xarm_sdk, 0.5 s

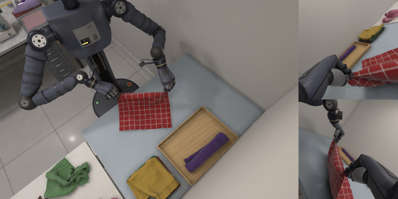R 410 -28 950, 38 28 -88, 71 52 47, 0, tips 13 51 123, 23 53 126, 1 51 127, -13 47 122, -27 49 109. L 550 224 952, 26 -5 -96, -95 18 -27, 0, tips 15 -45 124, 22 -49 125, 2 -48 126, -12 -47 122, -28 -49 109. Base. Camera 987 -93 1835, -44 20 -88, 54 84 -8
right.set_servo_cartesian([410.1, -27.7, 950.5, 151.6, 0.0, 126.5])
right.set_gripper_position(0)
right.move_thumb(13.0, 50.9, 123.1)
right.move_index(22.7, 52.6, 126.4)
right.move_middle(1.0, 51.2, 127.0)
right.move_ring(-12.8, 47.4, 121.6)
right.move_little(-27.2, 48.9, 108.7)
left.set_servo_cartesian([550.0, 224.4, 952.2, -164.4, 0.0, -101.1])
left.set_gripper_position(0)
left.move_thumb(14.9, -44.7, 123.5)
left.move_index(22.2, -49.2, 125.4)
left.move_middle(1.8, -48.5, 125.8)
left.move_ring(-12.2, -46.6, 121.9)
left.move_little(-28.0, -49.2, 109.4)
base.move(0.0, 0.0, 0.0)

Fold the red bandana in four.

right.set_servo_cartesian([437.4, -50.3, 923.2, 149.8, 0.0, 124.0])
right.move_thumb(19.7, 83.2, 103.7)
right.move_index(18.2, 27.7, 114.2)
right.move_middle(5.3, 37.7, 119.5)
right.move_little(-27.1, 48.9, 108.7)
left.set_servo_cartesian([578.1, 201.9, 924.2, -165.9, 0.3, -102.0])
left.set_gripper_position(3)
left.move_thumb(19.9, -77.4, 105.0)
left.move_index(18.7, -29.0, 115.3)
left.move_middle(5.1, -37.5, 119.7)
left.move_ring(-12.2, -47.4, 122.0)
left.move_little(-27.8, -49.4, 109.4)
